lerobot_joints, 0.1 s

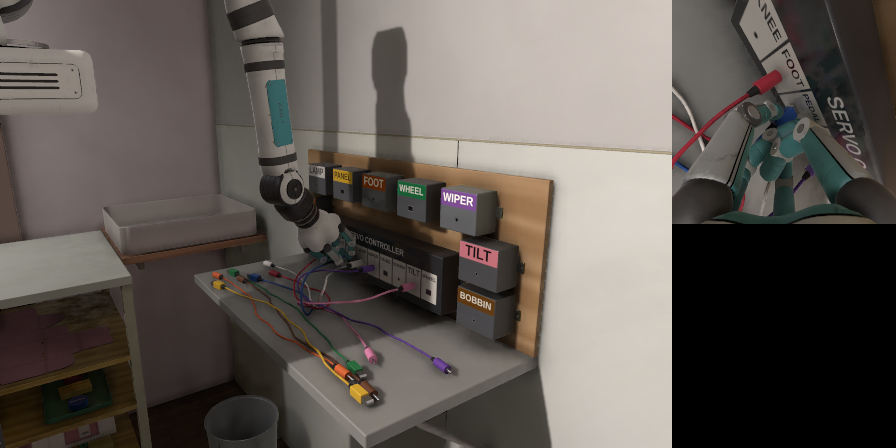R joints -3 74 100 -12 -36 94, 656 68 74, 66 16 -74, 21 -98 -2, 12, tips 0 -15 148, -20 6 98, 8 13 147, -7 10 146, 9 3 130. Torso joints 970. Base. Camera 85 -833 415, 51 83 -24, 85 -53 -2
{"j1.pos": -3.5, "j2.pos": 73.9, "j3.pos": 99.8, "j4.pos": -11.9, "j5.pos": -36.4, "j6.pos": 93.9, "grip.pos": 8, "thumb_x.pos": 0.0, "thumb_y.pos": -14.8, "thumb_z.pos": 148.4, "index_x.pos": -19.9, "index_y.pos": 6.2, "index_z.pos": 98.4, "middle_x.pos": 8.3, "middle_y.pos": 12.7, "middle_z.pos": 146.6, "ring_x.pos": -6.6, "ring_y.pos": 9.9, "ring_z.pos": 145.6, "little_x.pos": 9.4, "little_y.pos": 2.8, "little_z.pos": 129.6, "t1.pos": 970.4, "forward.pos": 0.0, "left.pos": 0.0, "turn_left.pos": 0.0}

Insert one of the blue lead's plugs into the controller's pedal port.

{"j1.pos": -3.5, "j2.pos": 74.2, "j3.pos": 99.0, "j4.pos": -11.8, "j5.pos": -36.2, "j6.pos": 94.0, "grip.pos": 12, "thumb_x.pos": 0.0, "thumb_y.pos": -21.8, "thumb_z.pos": 149.4, "index_x.pos": -19.9, "index_y.pos": 6.1, "index_z.pos": 98.7, "middle_x.pos": 11.3, "middle_y.pos": 15.7, "middle_z.pos": 146.6, "ring_x.pos": -8.6, "ring_y.pos": 13.0, "ring_z.pos": 145.6, "little_x.pos": 9.0, "little_y.pos": 3.4, "little_z.pos": 130.0, "t1.pos": 970.3, "forward.pos": 0.2, "left.pos": 0.0, "turn_left.pos": 0.0}
